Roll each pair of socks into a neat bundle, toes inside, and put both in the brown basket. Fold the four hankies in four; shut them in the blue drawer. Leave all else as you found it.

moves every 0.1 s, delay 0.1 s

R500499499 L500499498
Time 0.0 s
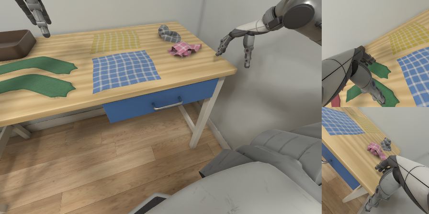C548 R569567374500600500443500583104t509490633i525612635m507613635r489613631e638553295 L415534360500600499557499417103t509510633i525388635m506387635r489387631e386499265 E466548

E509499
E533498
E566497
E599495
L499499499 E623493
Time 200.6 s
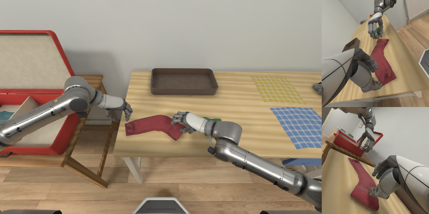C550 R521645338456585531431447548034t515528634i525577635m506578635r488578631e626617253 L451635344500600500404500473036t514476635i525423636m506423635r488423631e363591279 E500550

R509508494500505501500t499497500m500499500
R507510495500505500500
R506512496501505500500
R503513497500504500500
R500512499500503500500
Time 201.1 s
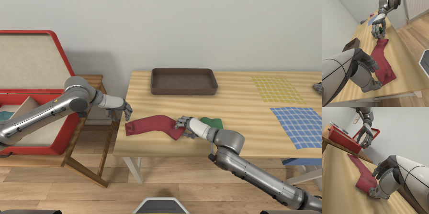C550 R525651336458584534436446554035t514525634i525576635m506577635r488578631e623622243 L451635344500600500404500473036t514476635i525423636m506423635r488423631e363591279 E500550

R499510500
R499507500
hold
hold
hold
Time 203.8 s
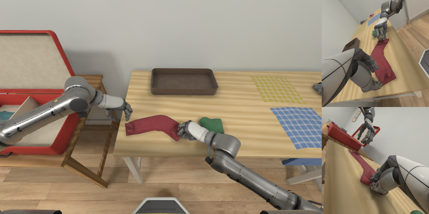C550 R524656336458584535436446555000t516538635i525554635m507555637r488552632e620625241 L451635344500600500404500473036t514476635i525423636m506423635r488423631e363592279 E500550

Rt502519494
Rt502519494m500492496
Rt502519494i497491497
R499499500498500497500t502520494
R498496501495499494500t502519494
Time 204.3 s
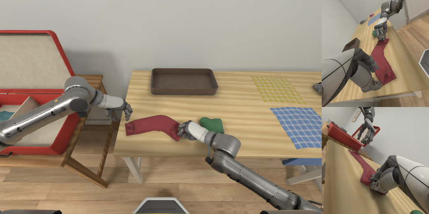C550 R524656336460585534435447555000t517540635i525555636m508555637r488552632e620625242 L451635344500600500404500473036t514476635i525423636m506423635r488423631e363592279 E500550

R497492502492499491500t502519494
R496490502490499488500t502519494
R496489503489499486500t502519494
R495489503489498486500t502519494
R495489503489498487500t502519494
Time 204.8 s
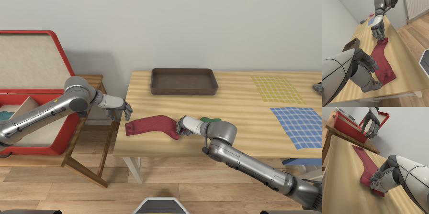C550 R523652337479596517425473561000t517540635i525555636m508555637r488552632e621619261 L451635344500600500404500473036t514476634i525423636m506423635r488423631e363591279 E500550

R494490503489499487500t502519494
R494490504490499487500t502519493
R493490505490498486500t502519493i498489496
R493491504489498486500t502519493
R492490505489498486500t502519494
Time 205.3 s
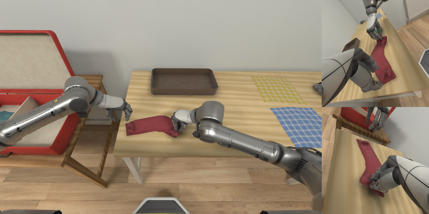C550 R520648339505600497421505561000t517540635i525554636m508555637r488552632e615611285 L451635344500600500404500473036t514476635i525423636m506423635r488423631e363591279 E500550

R491490505490498487500t502519494
R492492506490498487500t502519493
R491494505490498486500t502519493
R491495506490499486500t502519493
R491497506490499486500t502519493
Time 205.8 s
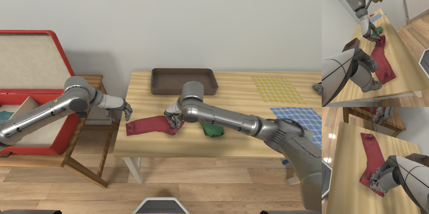C550 R517644341530593479425537554000t517540635i525554636m508555637r488552632e601602306 L451635344500600500404500473036t514476635i525423636m506423635r488423631e363591279 E500550

R491499506490498486500t502519493
R491500505490497486500t502519493
R491501505491498487500t502519493e466484524
R490502505491498486500t502519494e466479524
R491502505491498487500t502519494e466477523
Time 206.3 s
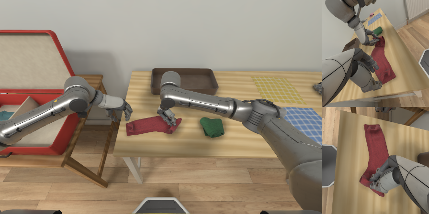C550 R512644344555576464437565542000t517540635i525554636m508555637r488552632e583593320 L451635343500600500404500473036t514476634i525423636m506423635r488423631e363591279 E500550

R493502504493498489500t502519493e472479518
R495502503496499493500t502519493e479485512
R498500501498499497500t502519493
Rt502519493
Rt502519493
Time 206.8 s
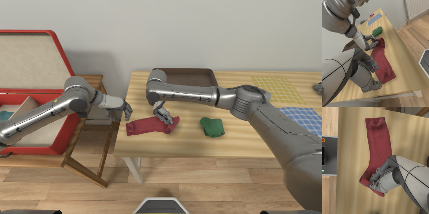C550 R510645345564565459445576534000t517540635i525554636m508555637r488552632e574587325 L451635343500600500404500473036t514476634i525423636m506423635r488423631e364591278 E500550

Rt502519493
Rt502519494
Rt502519494
R501500499t502520493
R501501500t502520493 L500498499
R500503500t502519493 L498497499
R498505500501499500500t502519493 L495497499
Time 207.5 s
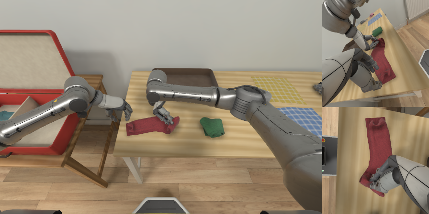C550 R510645346564566460444576535000t517540635i525554636m508554637r488552632e574587325 L451635343500600500404500473036t514476635i525423636m506423635r488423631e363591278 E500550

R497507500t502519493 L493497498
R497507501500499500500t502519493 L493497498
R497506501500498500500t502520493 L493497499
R497505502t502520493 L493498500
R496505502501498500500t502519493 L493498500500500501500
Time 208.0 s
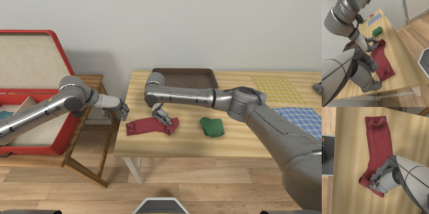C550 R508649347565565461444576533000t517540635i525554636m508554637r488552632e571588325 L447634343500600500404501473036t514476635i525423636m506423635r488423631e361588276 E500550

R495505502t502519493 L492499499
R494504503500498500500t502519493 L492499499
R494503504t502520494 L493499499
R494502503500498501500t502520494 L493499499
R495502502501498501500t502520494 L492499499
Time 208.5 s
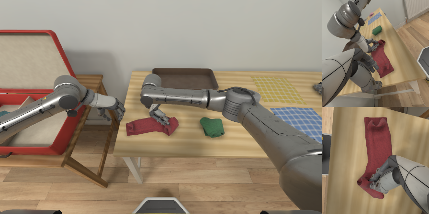C550 R505652349566565463443576532000t517540635i525554636m508554637r488552632e566589326 L443634343500600500404500473036t514476634i525423636m506423635r488423631e359586274 E500550

R496502502501497501500t502519493 L492499499
R496501503501497501500t502519493 L492499499
R495501502501498501500t502519493 L493499499
R496500501500498501500t502519493 L494499499
R498499501500498501500t502519493 L496499499
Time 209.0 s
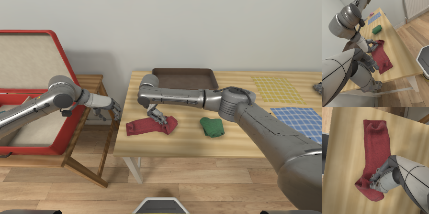C550 R502653351567567467440575530000t517540635i525554636m508554637r488552632e563589326 L438634343500600500404500473036t514476634i525423636m506423635r488423631e357584272 E500550

R500499500t502519493
Rt502519493
Rt502519493 L501499499
Rt502519493
Rt502519493
Rt502519493
Rt502520494
Rt502520494
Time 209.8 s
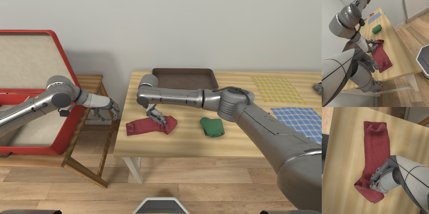C550 R502653351567567468440574529000t517540635i525554636m508555637r488552632e563589326 L437634343500600500404500473036t514476635i525423636m506423635r488423631e357584271 E500550

Rt502520494
Rt502519493
Rt502519493
Rt502515495i498494498m499495497r500502500
Rt500506497i499503499m499503498r500509500
Rt500497499i500512501m499511499r500510500
Rt499495499i500511499r500509500
Rt499493500i500510499m499509499r500508500
Rt499496500i500503499m500503499
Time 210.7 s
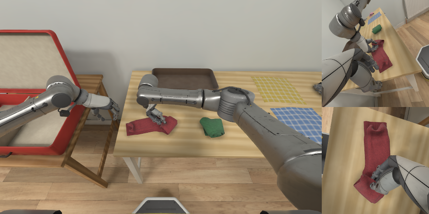C550 R502653351567567468440574529011t516537634i525564635m507564636r488562631e563589326 L437634343500600500404500473036t514476635i525423636m506423635r488423631e357584271 E500550

Rt500499500m500501500
hold
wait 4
R500499500
R498498500501500501500
R496497501501500502500
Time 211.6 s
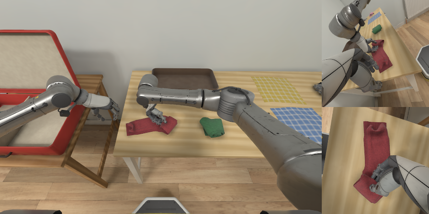C550 R501653351567568468439574529015t516535634i525566635m506566635r488567631e563589326 L437634343500600500404500473036t514476635i525423636m506423635r488423631e357584271 E500550

R495497502501500503500
R494497503501500503500
R493497503502500503500
R495497502
R497498501501500502500
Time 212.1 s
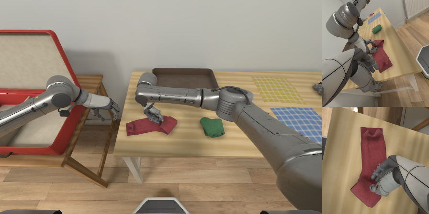C550 R497652353564571470436570531015t516535634i525566635m506566635r488567631e562588326 L437634343500600500404500473036t514476635i525423636m506423635r488423631e357584271 E500550

R498498500
hold
hold
R500494499501500502500t500498500i500502500m500502500r500502500
R498487500503500506500t499495500i500505500m500505500r500505500
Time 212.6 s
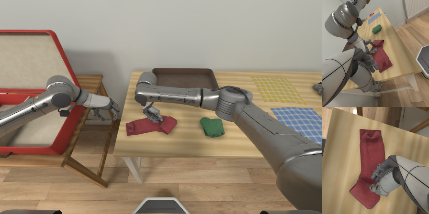C550 R496651354562573470434568532015t516535634i525567635m506566635r488567631e562588326 L437634343500600500404500473036t514476634i525423636m506423635r488423631e357584271 E500550

R499481500505501510500t499492500i500508501m500508500r500508500
R501479499506501513500t498490500i500510501m500510500r500510500
R506483497507501515500t498489500i500511500m500511500r500511500
R511487494507501515500
R516490491508501516500
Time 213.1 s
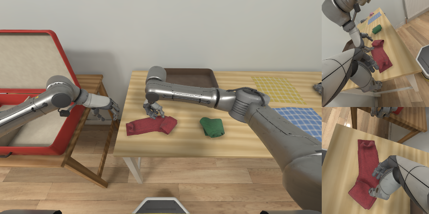C550 R497643353542589480421546540043t514521634i525581635m507581635r488581632e578590323 L437634343500600500404500473036t514476635i525423636m506423635r488423631e357584271 E500550

R520492490508502516500i500501500
R522494489507502516500
R521496489507501516500
R518497490508501516500
R516498491508502515500
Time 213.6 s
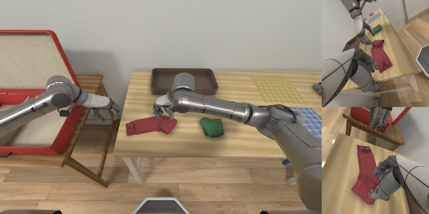C550 R505640349512599494412514546046t513520634i525582635m507582635r488582632e602598308 L437634344500600500404500473036t514476634i525423636m506423635r488423631e356584271 E500550

R514500492508501515500
R512502493508501516500
R511502494508501516500
R511502494509501515500e522515463
R510503494509501516500
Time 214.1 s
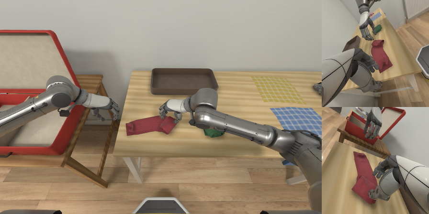C550 R510640346483598510414481547046t513520634i525582635m507582635r488582632e617607288 L436634344500600500404500473036t514476635i525423636m506423635r488423631e356584272 E500550

R509503494508501516500
R508504495508502515500
R507505496509502515500
R505506496507501513500
R503505497505501509500
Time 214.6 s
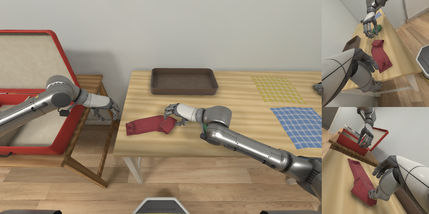C550 R513641345458587524425451544046t513520634i525582635m507582635r488582632e622615269 L436633344500600500404500473036t514476634i525423636m506423635r488423631e356584272 E500550

R502503499503500505500
hold
hold
hold
R500502499500501500500t500501500i500499500m500499500r500499500
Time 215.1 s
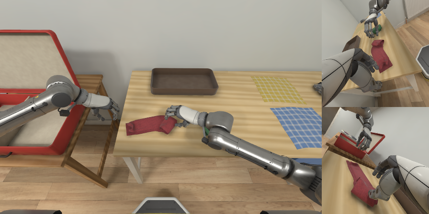C550 R513642345454585526427447543046t513520634i525582635m507582635r488582632e623616267 L437633344500600500404500473036t514476635i525423636m506423635r488423631e356584272 E500550

R501505499
R502509499
R502512499501501501500
R501513499
R501514499501501500500
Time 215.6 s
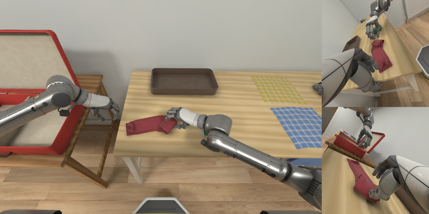C550 R513647345454584528428446544044t514520634i525581635m507581635r488581632e621618264 L436633344500600500404500473036t514476635i525423636m506423635r488423631e356584272 E500550

R500513500
R500512500
R499510499
R499507499
R500503499
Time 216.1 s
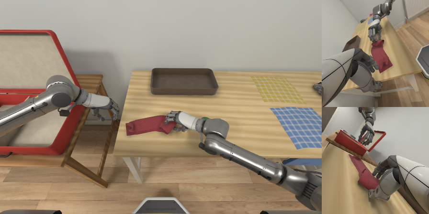C550 R513653345454584528428446544044t514520634i525581635m507581635r488581632e620620263 L436633344500600500404500473036t514476635i525423636m506423635r488423631e356584272 E500550

hold
hold
R501500500t500502500i500499500m500498500r500498500
Rt501505500i500496500m500495500r500495500
R500501499i500496500m500495500r500495500
R500501499t501504500i500496500m500495500r500495500
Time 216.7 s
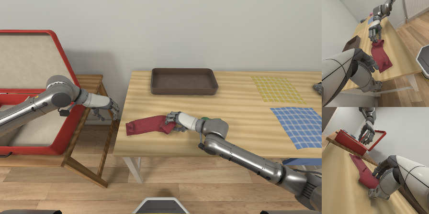C550 R513654345454584528428446544037t514524634i525578635m507577635r488577632e619620263 L436633344500600500404500473036t514476635i525423636m506423635r488423631e356584272 E500550

R500501499t501504500i500496500m500495500r500495500
Ri500496500m500495500r500495500
R501501499t501504500i500496500m500495500r500495500
R501501499t501504500i500496500m500495500r500494500
R501501499t501504500i500496500m500495500r500494500
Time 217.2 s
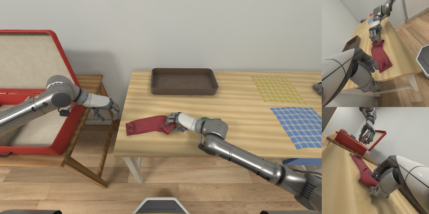C550 R513655345454584528428446544025t515529634i525572635m506570635r488570632e619621263 L436633344500600500404500473036t514476635i525423636m506423635r488423631e356584272 E500550

R500501499t501504500i500495500m500495500r500494500
R500501499t501504500i500495500m500494500r500494500
R500501499t501504500i500495500m500494500r500494500
R501501499t501504500i500495500m500494499r500494500
R501501499t501505500i500495500m500493499r500494500
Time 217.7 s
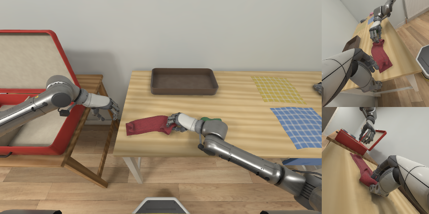C550 R513655345454584529428446544013t516534634i525565636m507563636r488560632e619621263 L436633344500600500404500473036t514476635i525423636m506423635r488423631e356584272 E500550

R501502499t501505500i500494500m500493499r500494499
Rt501505500i500493500r500494499
Rt501506500i499492499m500498499r500494500
Rt500502500i499491499
R500502500t501504499i499493499m500496499
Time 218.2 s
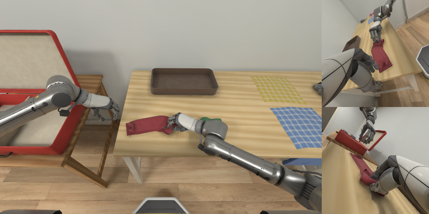C550 R513656346454584529428446544008t516537636i526561637m507561637r488553632e619621263 L436633344500600500404500473036t514476635i525423636m506423635r488423631e356584272 E500550

Rt501510497i498492497m499493498
Rt502517495i498489496m499492497
Rt502520494i497488495m499492496
Rt502519494
Rt502519494
Rt502518494
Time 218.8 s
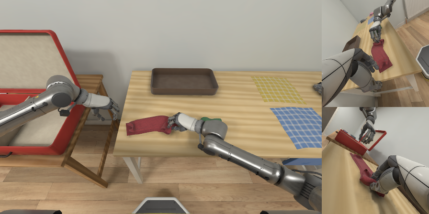C550 R513656346454584529428446543005t516538635i525559637m506559636r488552632e619621263 L437633344500600500404500473036t514476635i525423636m506423635r488423631e356584272 E500550

Rt502518494
Rt502518494
Rt502518494
Rt502518494
R501501499499500498500t502518494
R500498499497499495500t502518494
R498495500495498492500t502518494
R496493501493497488500t502518494
R495491502492497486500t502518494
